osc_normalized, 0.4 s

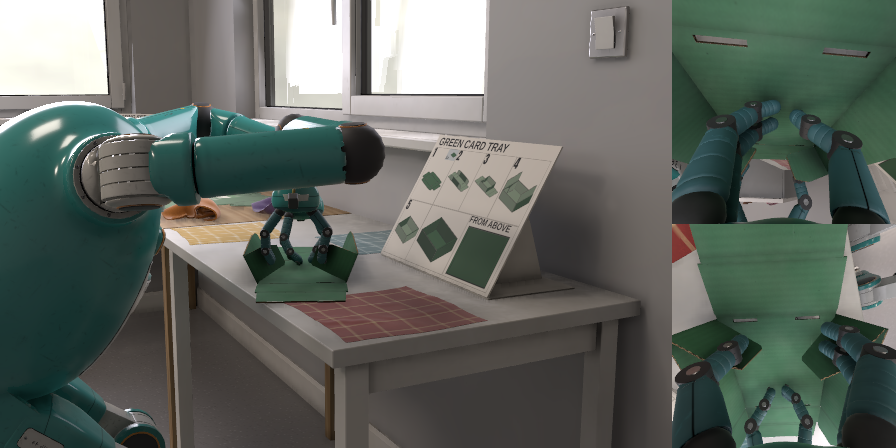R 424 -13 53, -1 0 -100, -94 33 1, 80, tips 0 -49 146, 12 48 146, -12 48 147. L 481 104 24, -12 -45 -89, 95 -30 2, 11, tips 0 15 145, 12 -12 145, -12 -14 147. Base. Camera -37 -1405 365, 36 92 -17, 93 -36 -1

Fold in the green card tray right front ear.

[-0.049, -0.204, 0.010, 0.006, 0.011, -0.040, 0.17, 0.000, 0.081, -0.082, 0.000, -0.111, -0.101, 0.000, -0.114, -0.100, -0.001, 0.002, 0.008, 0.000, 0.000, 0.000, 0.56, 0.000, 0.000, 0.000, 0.000, 0.000, 0.000, 0.000, 0.000, 0.000, 0.000, 0.000, 0.000]
